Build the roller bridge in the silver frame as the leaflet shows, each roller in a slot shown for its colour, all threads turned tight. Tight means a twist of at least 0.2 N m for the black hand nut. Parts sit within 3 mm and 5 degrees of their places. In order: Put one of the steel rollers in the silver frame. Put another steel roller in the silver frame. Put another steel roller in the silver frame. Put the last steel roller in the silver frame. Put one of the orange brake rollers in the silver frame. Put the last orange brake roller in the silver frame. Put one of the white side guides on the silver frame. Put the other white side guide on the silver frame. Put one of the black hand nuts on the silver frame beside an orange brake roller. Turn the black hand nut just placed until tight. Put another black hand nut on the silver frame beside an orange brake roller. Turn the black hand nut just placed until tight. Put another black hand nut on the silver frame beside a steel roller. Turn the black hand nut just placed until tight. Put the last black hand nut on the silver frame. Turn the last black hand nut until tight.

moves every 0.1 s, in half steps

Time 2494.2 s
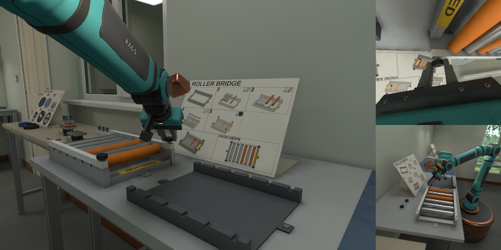C510 R484543437513569571402500518025

hold
hold
hold
R501498498500500500500
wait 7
R501498498500500500510
R501498498500500500508
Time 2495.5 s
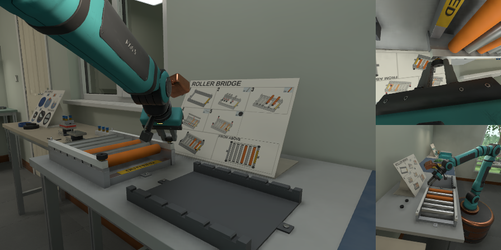C510 R484543437513569571402500518029

hold
R499496498
R499498498496498501500
R498502499481494503500
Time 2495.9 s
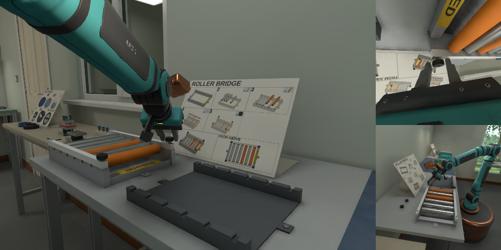C510 R484543437513570571402500518032

R500508500464488505500
R498508499451484505500
R499506498446484506500
R497502495446484506500
